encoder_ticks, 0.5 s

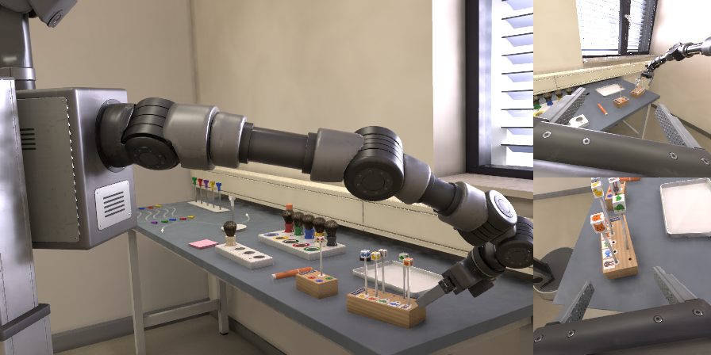R joints 46 81 -102 36 -6 87 -141, 317 -737 74, 40 66 -64, 86 -51 1, 94. L joints 46 32 -32 114 -51 13 -123, 494 29 330, 5 -100 -7, -98 -4 -17, 110. Torso joints 690. Camera -829 -696 478, 96 26 -13, 25 -97 -5
2569,2972,885,2452,1975,3037,442,94,2572,2412,1681,3345,1464,2196,646,110,690

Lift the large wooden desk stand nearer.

2561,2973,891,2492,1973,3000,442,94,2572,2412,1681,3345,1464,2196,646,110,690
